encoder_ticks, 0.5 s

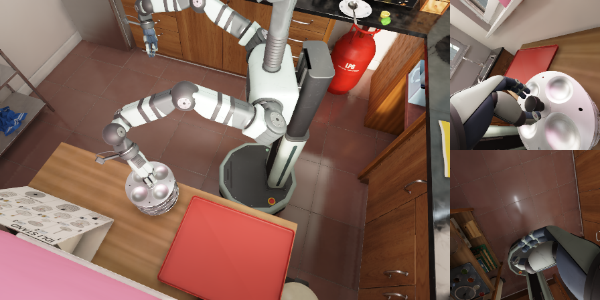R joints 121 24 16 50 38 -78 44, 585 -310 171, -3 83 -55, -8 -55 -83, 20, tips 12 24 104, 20 56 106, 5 56 105, -8 34 55. L joints 120 -8 -16 60 75 -82 60, 500 350 186, 0 0 -100, 76 -65 0, 39, tips 12 -14 105, 20 -66 106, 5 -65 105, -8 -34 55. Torso joints 675. Base. Camera 224 724 1049, 0 -49 -87, -100 0 0
3428,2326,2226,2614,2476,1166,2553,20,12,24,104,20,56,106,5,56,105,-8,34,55,3408,1956,1862,2726,2906,1112,2733,39,12,-14,105,20,-66,106,5,-65,105,-8,-34,55,675,0,0,2048

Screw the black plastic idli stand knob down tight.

3426,2327,2228,2615,2476,1168,2553,20,12,23,104,20,56,106,5,56,105,-8,34,55,3419,1968,1900,2747,2898,1145,2767,34,12,-17,105,20,-62,106,5,-61,105,-8,-34,55,677,0,0,2048
